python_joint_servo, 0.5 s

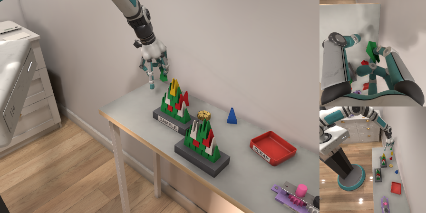R joints -50 68 67 -27 32 93, 566 516 98, 35 4 -94, 87 -37 31, 46, tips 0 -57 146, 16 -5 148, -12 -17 93, -8 12 147, -93 -30 144. Torso joints 856. Base. Camera 352 -503 652, 16 80 -58, 98 -20 -2
arm.servo_j([-0.878, 1.192, 1.173, -0.472, 0.563, 1.631])
arm.gripper.move(0.046)
arm.move_thumb(0.000, -0.057, 0.146)
arm.move_index(0.016, -0.005, 0.148)
arm.move_middle(-0.012, -0.017, 0.093)
arm.move_ring(-0.008, 0.012, 0.147)
arm.move_little(-0.093, -0.030, 0.144)
torso.move(0.856)
base.move(0.000, 0.000, 0.000)

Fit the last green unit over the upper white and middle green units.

arm.servo_j([-0.773, 0.903, 1.543, -0.595, 0.458, 1.875])
arm.gripper.move(0.045)
arm.move_thumb(0.000, -0.057, 0.147)
arm.move_index(0.015, -0.004, 0.147)
arm.move_middle(-0.012, -0.017, 0.094)
arm.move_ring(-0.007, 0.010, 0.147)
